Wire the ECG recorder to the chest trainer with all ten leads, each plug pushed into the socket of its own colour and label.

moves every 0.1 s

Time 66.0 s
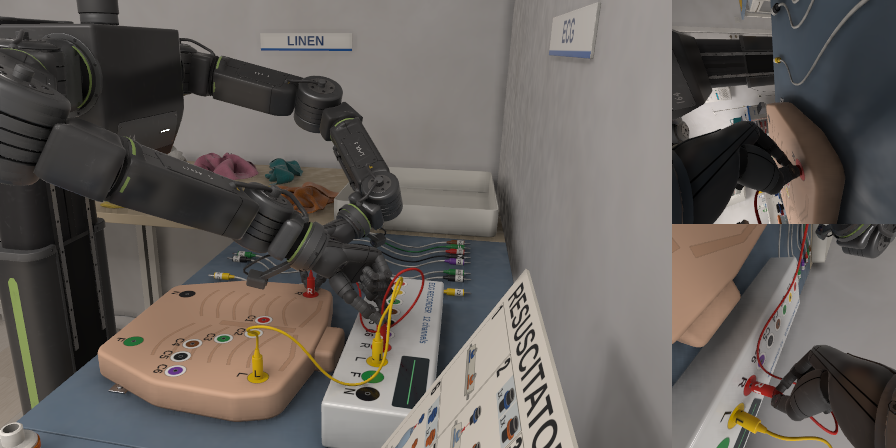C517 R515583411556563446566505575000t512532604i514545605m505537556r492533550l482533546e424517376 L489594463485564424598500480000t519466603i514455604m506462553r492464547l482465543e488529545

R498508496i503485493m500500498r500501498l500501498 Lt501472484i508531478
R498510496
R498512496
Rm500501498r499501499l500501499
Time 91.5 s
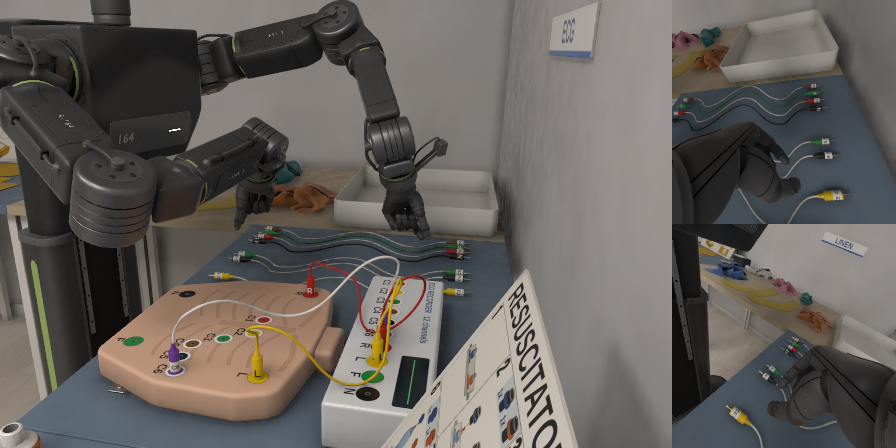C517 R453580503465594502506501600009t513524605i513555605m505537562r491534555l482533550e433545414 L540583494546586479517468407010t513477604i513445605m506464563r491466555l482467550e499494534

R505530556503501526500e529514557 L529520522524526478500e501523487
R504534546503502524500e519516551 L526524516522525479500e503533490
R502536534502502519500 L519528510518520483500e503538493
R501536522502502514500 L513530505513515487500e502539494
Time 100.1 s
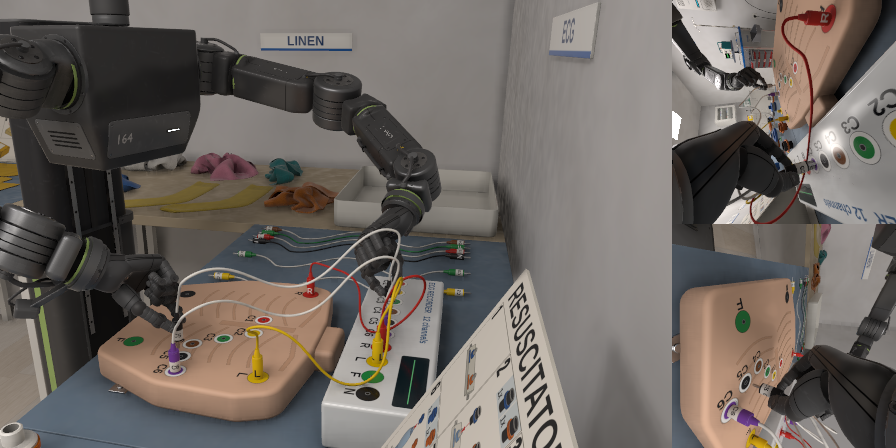C517 R448585411572567483520503598002t515529604i513550605m506537554r491536548l482535543e350515387 L518580428523565428595501532002t514471605i513450606m505463554r491464548l482465543e498525526

Rl500499502 L500500501t500494498m500501502
hold
hold
hold
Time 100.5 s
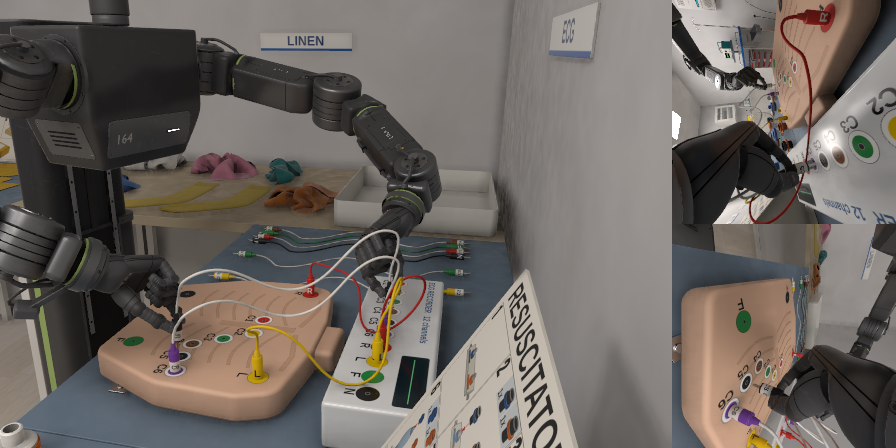C517 R448585410572567483520503598001t515529604i513550605m506537555r491535549l481534545e350515387 L518580428523565428595501532002t514471604i513450606m506463556r491464549l482466545e498525526

hold
R500499502 L499499502
R500499503 L499499503
hold
R500499503
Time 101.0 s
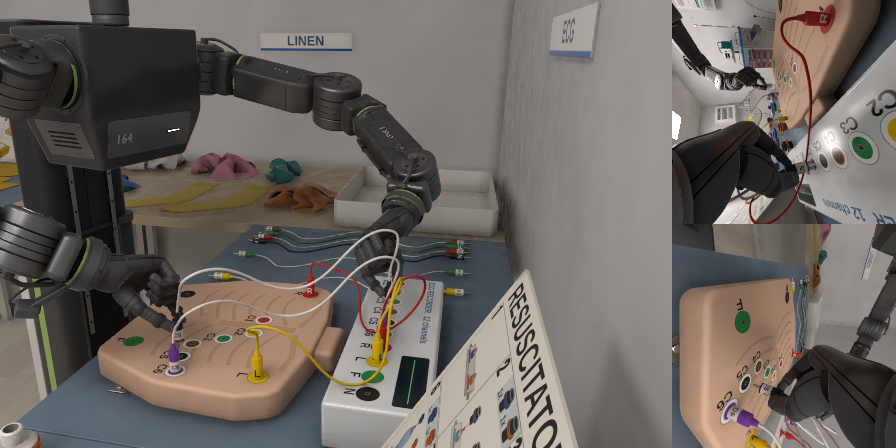C517 R448585411572567483520503598001t515529604i513550605m506537555r491535549l481534545e350515387 L518580428523565428595501532002t514471604i513450606m506463556r491464549l482466545e498525527

R500499502
hold
hold
R500502501498500498500 L500502502499500501500
R500505501497500496500 L500505503
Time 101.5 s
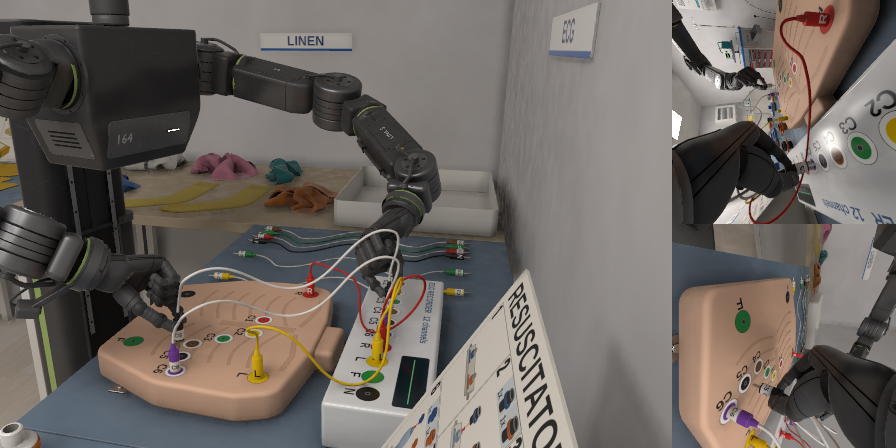C517 R448585411573566482520504598001t515529604i513550605m506537555r491535549l481534545e350515387 L518581428523565428595501532002t514471604i513450606m506463556r491464549l482466545e498526527

R499507501 L500506503498500501500
R499506501498500498500 L499506502499500501500
R499505501 L499505502
R499505502t499505499m500500501r500500501 L499504501
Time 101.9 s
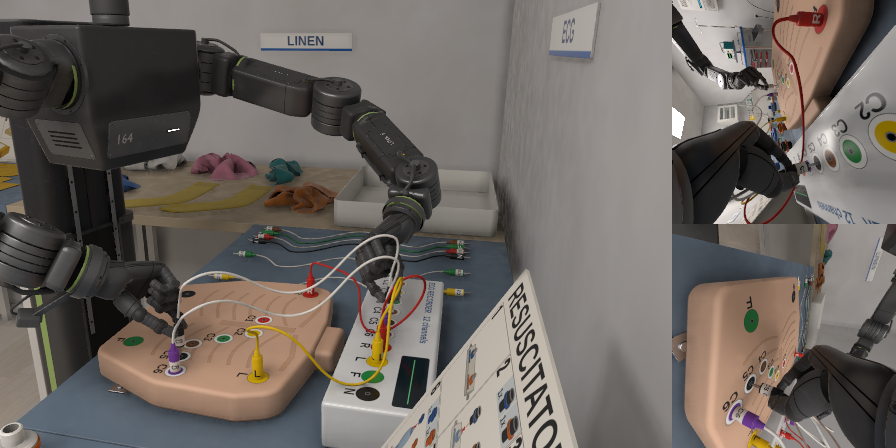C517 R448587411575564481520505598001t515529604i513550605m506537555r491535549l481534545e351516387 L518583428523565427595503532002t514471604i513450606m506463556r491464549l482466545e497528526

R499504502 L499503501
R500503501 L499503501
hold
hold
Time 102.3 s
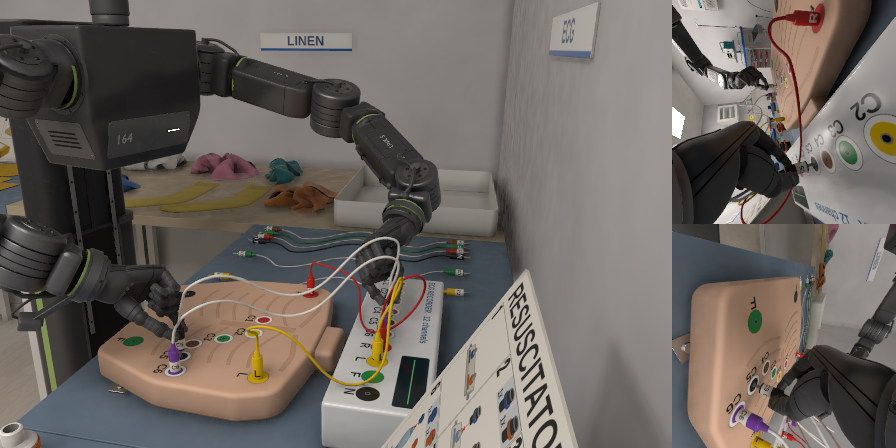C517 R448589411575564481520505598002t514529605i513550605m506537556r491535550l482534545e351516387 L518584428522565427595503532002t514471604i513450606m506463556r491464549l482466545e497529526

R499500501
hold
hold
hold
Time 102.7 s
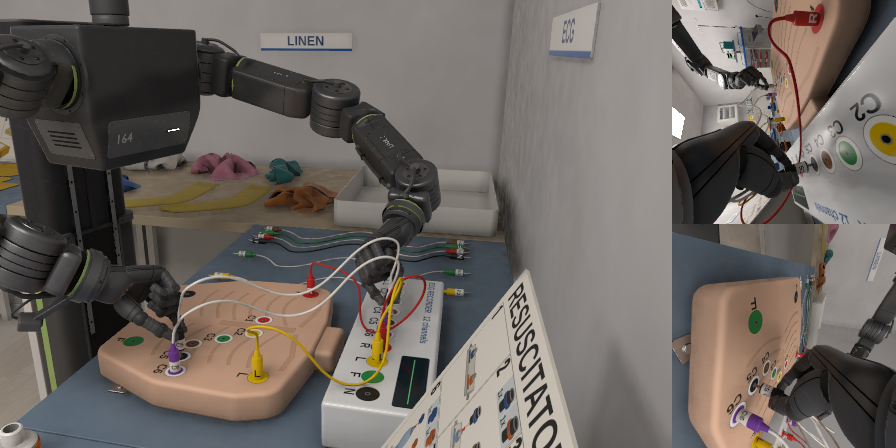C517 R448589411575564481520505598002t514529605i513550605m506537556r491535550l482534545e351516387 L518584428522565427595503532002t514471604i513450606m506463556r491464549l482466545e497529526

hold
R500500501t500510497i501490497 L500500502t501491497i501511496r500501501
R500502501t501515495i502486495m500500499r500500499l501500499 L500502502t502486495i502516494m500500499r500500499
R500503501t501515495i502485495m500500498r500500498 L500504502m500499498l500499499
R500505500t502515495l500501498 L500505501t502486495r500499498
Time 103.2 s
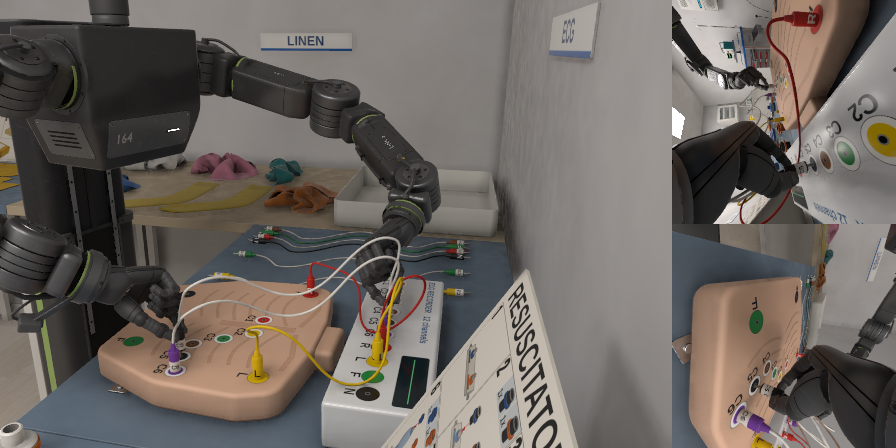C517 R448589411575564481520505598001t514530605i513550605m506537555r491535549l482534545e352517387 L518584429522565427595503532001t514470604i513451605m506463555r492465549l482466545e497529526

R500506500t502518493i503483493m500501498r500501498 L501506501t502483493i503518492
R500507499t503521491i504480491 L501507500t503480492i504521490m500500499l500500499
R500507499t504524489i505477489 L501507500t504477490i505524488r500500499
Rt506526488i506474487m500500499 L501505500t504474488i506526486
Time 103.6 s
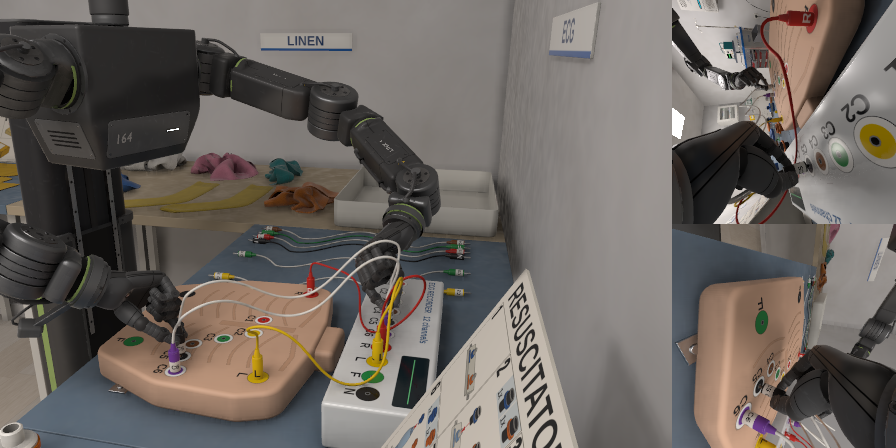C517 R448591411575564481520505598001t513531604i513550605m506538553r491536547l481535543e352517387 L519586428522565427595503531001t513470604i513451605m506462553r492464548l482465543e496530525

Rt505528485i506471484 L501504501t505471486i506529484
Rt506530484i507470483 Lt505470485i506530483
hold
R501502500t506529485
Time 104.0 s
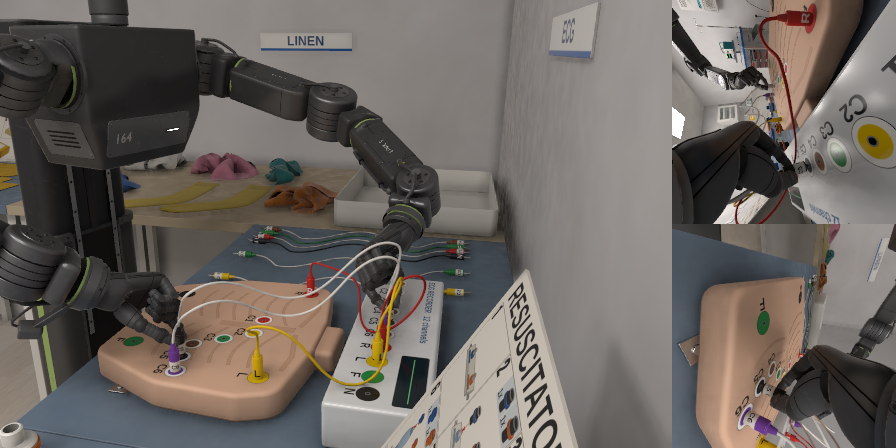C517 R448591411575564481520505598000t513531604i513550605m506538553r491536547l481535543e352518387 L519586429522564427595503532000t513470604i513451605m506462553r492464547l482465543e496531524

hold
hold
hold
R500502501t506532482i507468481 Lt506468482i507532480
